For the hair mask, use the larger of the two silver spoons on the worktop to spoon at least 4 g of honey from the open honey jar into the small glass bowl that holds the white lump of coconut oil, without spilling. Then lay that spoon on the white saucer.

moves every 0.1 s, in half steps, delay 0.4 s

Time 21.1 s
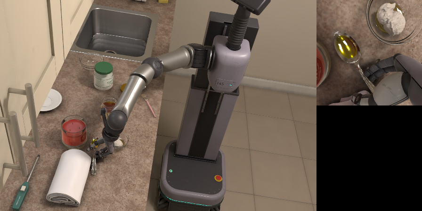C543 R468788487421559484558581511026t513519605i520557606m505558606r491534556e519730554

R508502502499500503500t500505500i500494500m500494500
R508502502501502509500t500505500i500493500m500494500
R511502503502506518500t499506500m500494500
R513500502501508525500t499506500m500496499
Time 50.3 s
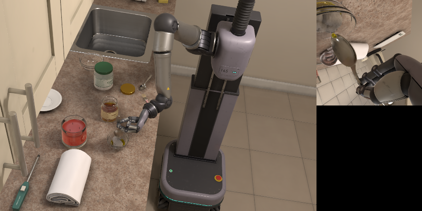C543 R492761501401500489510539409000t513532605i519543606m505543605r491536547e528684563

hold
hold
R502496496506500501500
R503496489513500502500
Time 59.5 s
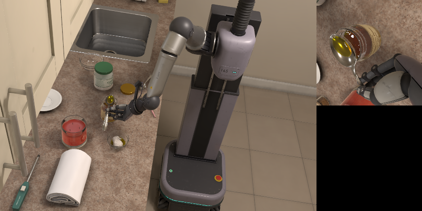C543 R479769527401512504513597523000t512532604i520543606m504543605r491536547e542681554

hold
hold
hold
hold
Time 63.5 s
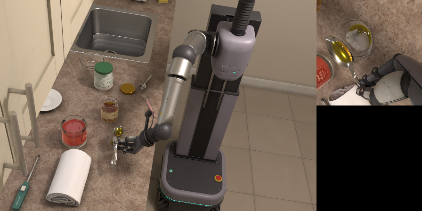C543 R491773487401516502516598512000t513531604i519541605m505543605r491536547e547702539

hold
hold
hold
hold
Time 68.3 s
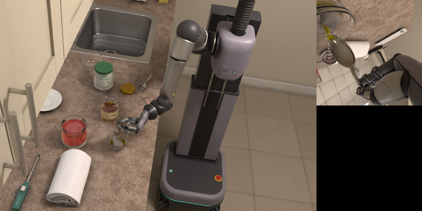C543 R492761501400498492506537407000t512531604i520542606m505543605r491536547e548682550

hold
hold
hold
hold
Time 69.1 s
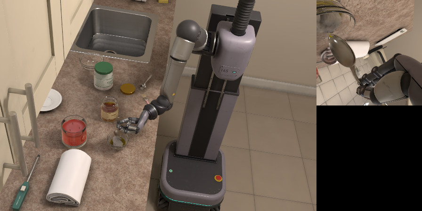C543 R492761501400498492506537407000t513532604i520542606m505543605r491536547e548682550

R504492488521500499500
R504492483529500501500
R502492480536502501500
R500492477542502500500
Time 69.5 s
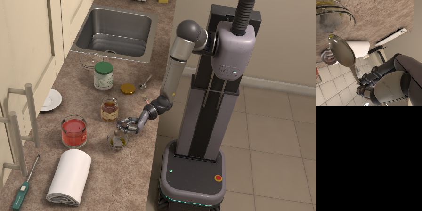C543 R492761500400499492507539408000t513532604i520542606m505543605r491536547e549681550

R501494476547502499500
R501494476547500499500
R497494480547500499500
R488490488546502498500
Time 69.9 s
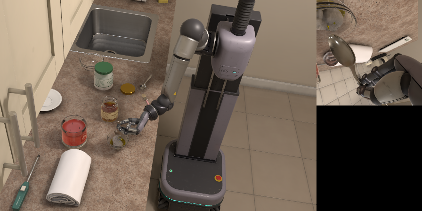C543 R492760498400499493506554416000t513532604i520542606m505543605r491536547e554680549

R477484500546502498500
R465478512546500498500
R452472525546498498500
R437470539545498496500
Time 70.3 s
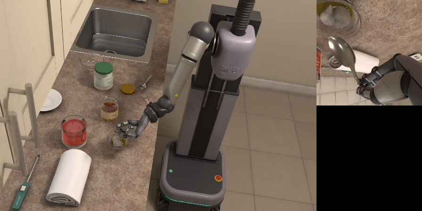C543 R491760494400501494505574433000t513532604i520542606m505543605r491536547e564682546

R425472553542500495500
R418478565538500493500
R411486573531500493500
R410492579525498491500
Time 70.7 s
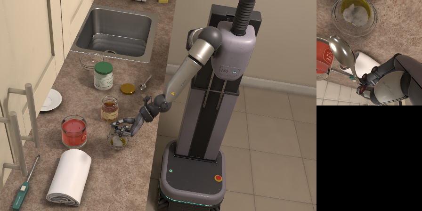C543 R485756496400504494506589455000t513532604i520543606m505543605r491536547e565682546

R406500584521498492500
R404504588516498492500
R400506590514498492500
R399508591513498490500
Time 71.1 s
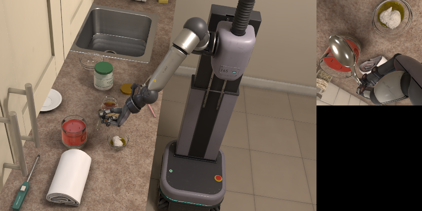C543 R470753506400508496509596473000t513532604i520543606m505543605r491536547e549678554

R399508591513498490500
R400508590513498490500e404528592
R401508591513498490500e410536593
R401510591513498490500
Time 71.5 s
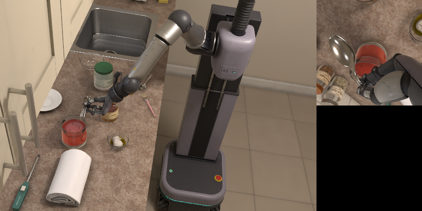C543 R454754519401514495514598483000t513532604i520543606m505543605r491536547e534678563

R402512589513498490500
R405516587513498490500
R413524580512498493500
R422534572509498495500
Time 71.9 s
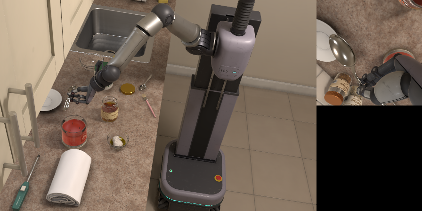C543 R437756534402520496520597490000t513532604i520543606m505543605r491536547e519683578

R434548560505498497500
R443558552503498498500
R455564542
R465562535
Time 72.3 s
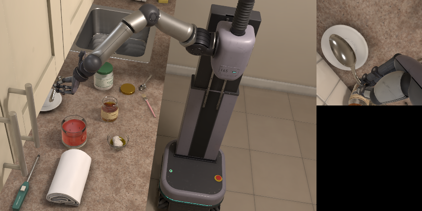C543 R421760548404526496526596497000t513532604i520543606m505543605r491536547e509693588

R476552526
R484540519
R491524512
R497512507
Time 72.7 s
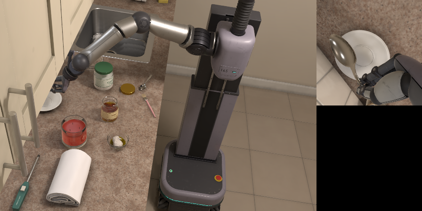C543 R411770556404528496528596499000t513532604i520543606m505543605r491536547e504705590

hold
hold
hold
hold
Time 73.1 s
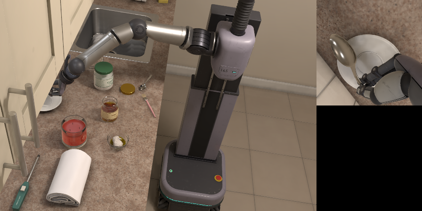C543 R407776559404527496527596499000t513532604i520543606m505543605r491536547e502710591

hold
R504498500
hold
hold
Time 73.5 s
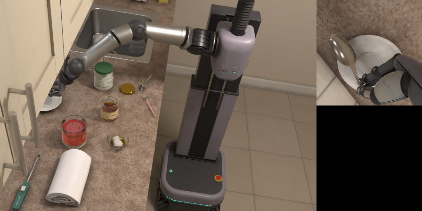C543 R407777559404527496527596499000t513532604i520543606m505543605r491536547e502711591

R504498500
hold
hold
hold
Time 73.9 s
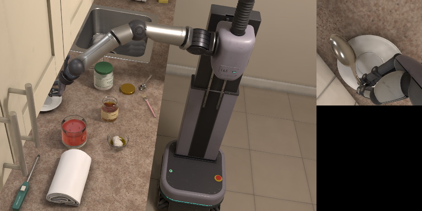C543 R407777559404527496527596499000t513532604i520543606m505543605r491536547e502710591

hold
hold
hold
hold
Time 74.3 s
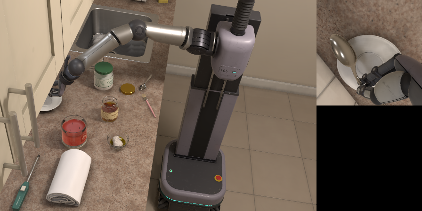C543 R407777559404527496527596499000t513532604i520543606m505543605r491536547e502710591

hold
hold
hold
hold
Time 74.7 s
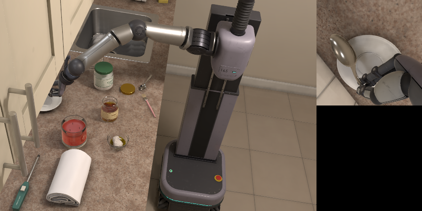C543 R407777559404527496527596499000t513532604i520543606m505543605r491536547e502710591

hold
hold
hold
hold
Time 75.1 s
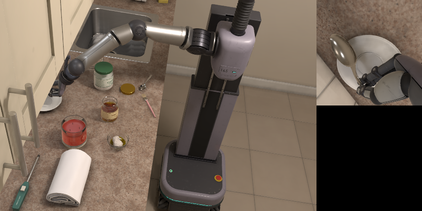C543 R407777559404527496527596499000t513532604i520543606m505543605r491536547e502710591

hold
hold
hold
hold
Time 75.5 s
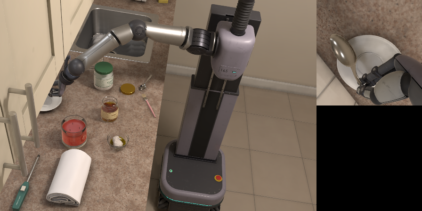C543 R407777559404527496527596499000t513532604i520543606m505543605r491536547e502710591

hold
hold
hold
hold
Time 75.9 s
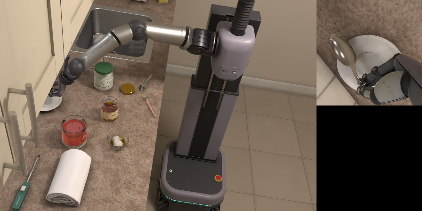C543 R407777559404527496527596499000t513532604i520543606m505543605r491536547e502710591

hold
hold
hold
hold
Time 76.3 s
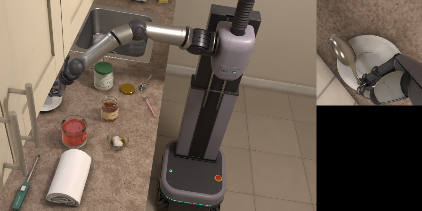C543 R407777559404527496527596499000t513532604i520543606m505543605r491536547e502710591

hold
hold
hold
hold
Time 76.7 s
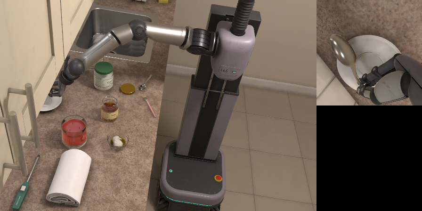C543 R407777559404527496527596499000t513532604i520543606m505543605r491536547e502710591

hold
hold
hold
hold
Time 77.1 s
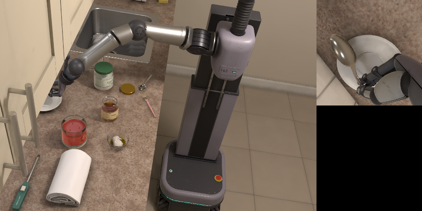C543 R407777559404527496527596499000t513532604i520543606m505543605r491536547e502710591

hold
hold
hold
hold
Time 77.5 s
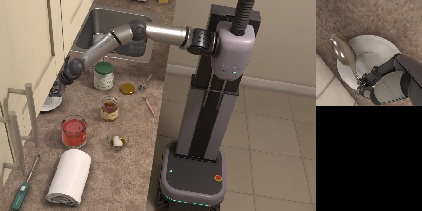C543 R407777559404527496527596499000t513532604i520543606m505543605r491536547e502710591

hold
hold
hold
hold
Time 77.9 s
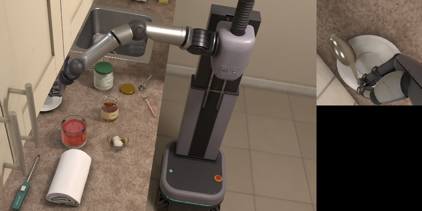C543 R407777559404527496527596499000t513532604i520543606m505543605r491536547e502710591

hold
hold
hold
hold
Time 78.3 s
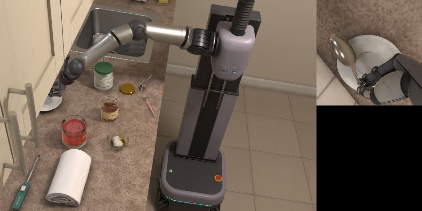C543 R407777559404527496527596499000t513532604i520543606m505543605r491536547e502710591

hold
hold
R503508501502500499500
R501518502504498500500
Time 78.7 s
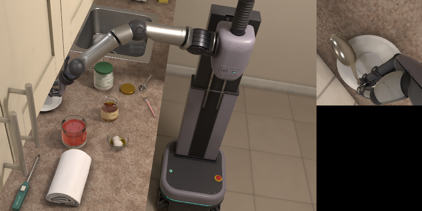C543 R407777559404527496527596499000t513532604i520543606m505543605r491536547e502710591

R499530503
R497534502506496501500
R498532501
R501524502
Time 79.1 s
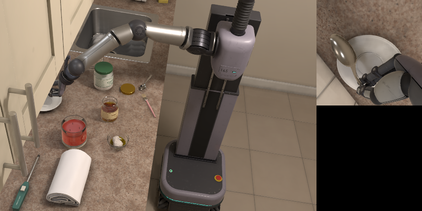C543 R407777559404528496528596500000t513532604i520543606m505543605r491536547e502712590

R503518501
R503512501t501510496m500495497
R503504501t500503499i500499500m500498499
R503496501t500499500i500501500m500501500
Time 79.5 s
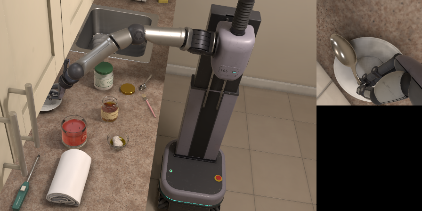C543 R407783559404527495527596503000t513532604i520543606m505543605r491536547e502716588

R503492501t500498500i500503501m500502500
R503490501t500501500i500501500m500501500
R500490500t500499500i500502501m500501500
R500490500t500497500i499504500m499503500
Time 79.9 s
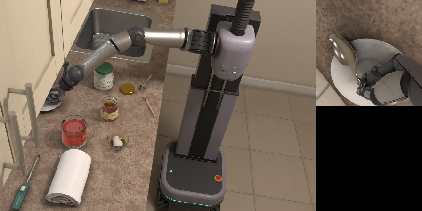C543 R406785559404527495527596503000t512531604i520543606m505544605r491536547e501717588

R500490500t500489500i499512499m500511500r500499504
Rt500497500i500509500m500504500
R503490501t500492500i501511500m501509500r500499505
R503490501t500498500i501503500m501504500r500499504
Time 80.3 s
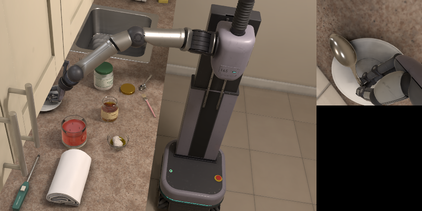C543 R406784559404527495527596503004t512529604i520545606m505546606r491536547e501717588

Rt500493500i501507499m501510499r500499504
R500492500t501499500i500502499m500505499
Rt501494500i500507500m500510499
R500494500t500497500i500503500m500503500
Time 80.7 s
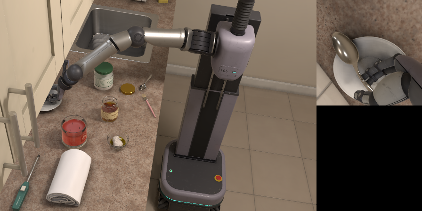C543 R406783559404527495527596503019t512523605i519556606m505554606r492535551e501717588

Rt500493500i500507500m500504500
R503494501t500496500i500503500m500501500
R503494501t500493500i500506500m500505500
R501492502t500497500i500503500m500503500
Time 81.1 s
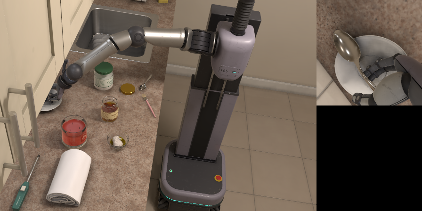C543 R405782559404527495527596503034t513517605i520562605m506565605r492534555e501717588

Rt500494500i500506500m500505500
R500494500t500497500i500503500m500503500
R502492499t500494500i500506500m500506500
R502490499
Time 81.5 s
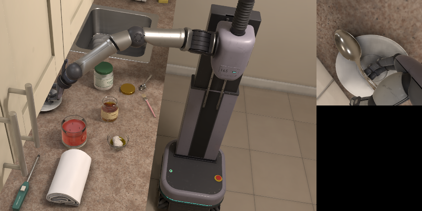C543 R405782559404527495527596503043t513511605i520567605m506568605r492534555e501717588

hold
hold
R509496499
R514496501
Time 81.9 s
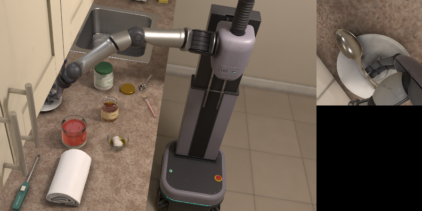C543 R405781559404527495527596503054t512506605i520573605m506573605r492534555e501717588

R522496498e499482514
R523496500
R520498502
hold
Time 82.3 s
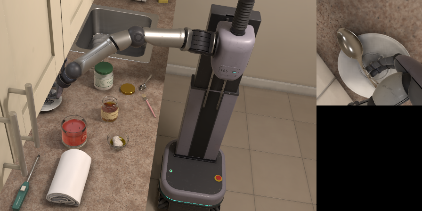C543 R405781559404527495527596503060t512503605i520576605m506576605r492534555e501716589

hold
hold
hold
hold
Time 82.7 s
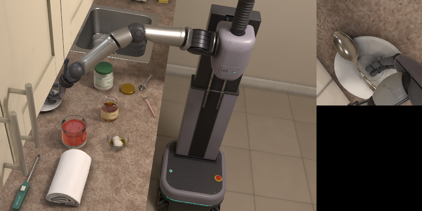C543 R408780559404527495527596503060t512503605i520576605m506576605r492534555e502713591

hold
hold
hold
hold
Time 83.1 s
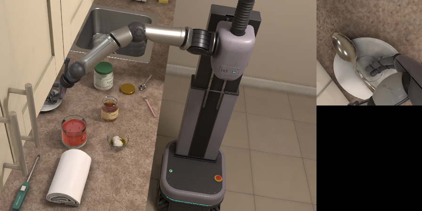C543 R408780559404527495527596503060t512503605i520576605m506576605r492534555e502713591

hold
hold
hold
hold
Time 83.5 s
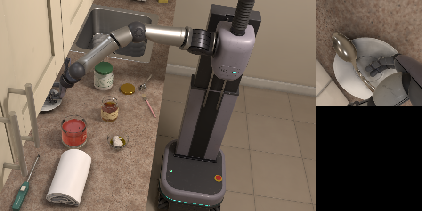C543 R408780559404527495527596503060t512503605i520576605m506576605r492534555e502713591

hold
hold
hold
hold
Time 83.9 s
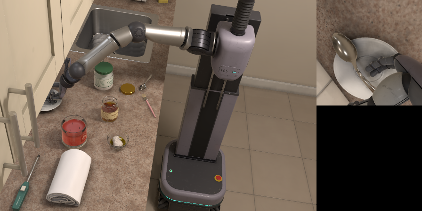C543 R408780559404527495527596503060t512503605i520576605m506576605r492534555e502713591

hold
R506490499
R511482498
R517464497
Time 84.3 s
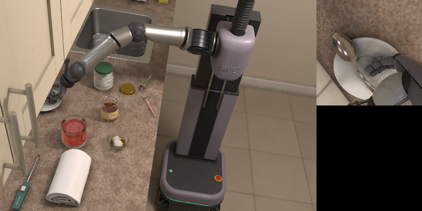C543 R408780559404527495527596503060t512503605i520576605m506576605r492534555e502713591

R522448498t500495500i500505500m500504500
R528430499t500487499i500510500m500513500e519432507
R532414502t500488498i500510499e528416497
R534400502i500507499m500508500e538408489
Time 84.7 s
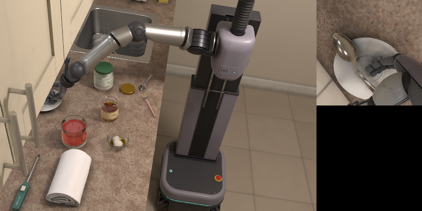C543 R408780559404527495527596503060t512503605i520576605m506576605r492534555e502712591

R536394501t500497499i500504499e545406482
R533400501e545420482
R528414499e541436482
R519444500e528462488
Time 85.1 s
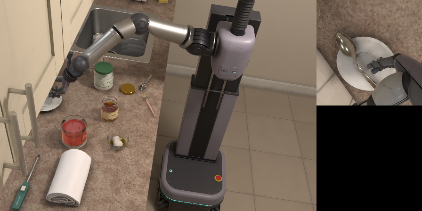C543 R413768558404527494527596503081t512492604i520586605m506588605r492534555e506697591

hold
hold
hold
hold
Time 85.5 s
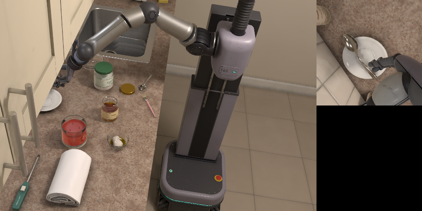C543 R418752558404527494527596503081t512490603i520589604m506589605r492534555e513685588

R503496501
hold
hold
hold
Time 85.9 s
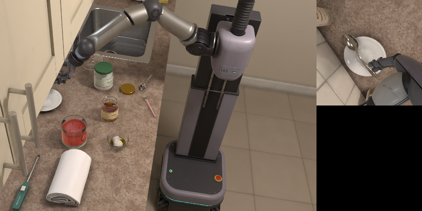C543 R418751558404527495527596503081t512490603i520589604m506589605r492534555e514685588

hold
hold
hold
hold
